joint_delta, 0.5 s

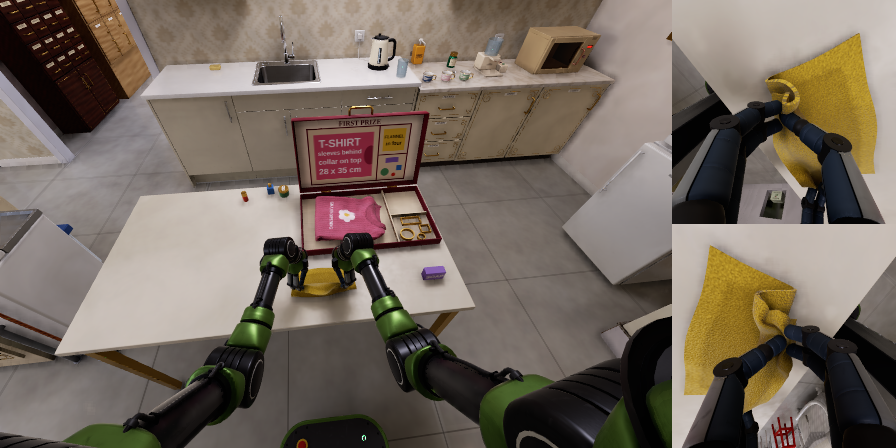R joints -11 20 69 17 -65 158, 586 -83 64, -24 0 -97, -83 -53 20, 0, tips 0 -6 144, 12 9 146, -12 9 146. L joints -12 21 68 16 -64 160, 591 76 65, -23 0 -97, 84 -51 -20, 0, tips 0 5 145, 12 -10 146, -12 -8 147. Torso joints 734. Base. Head -6 49. Camera 113 -8 937, 65 -7 -75, -10 -100 0

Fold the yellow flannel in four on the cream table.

R511585330527520469500t500526484i500479489m500481490 L507590320520523474500t500472481i500523488m500523487 B500500500
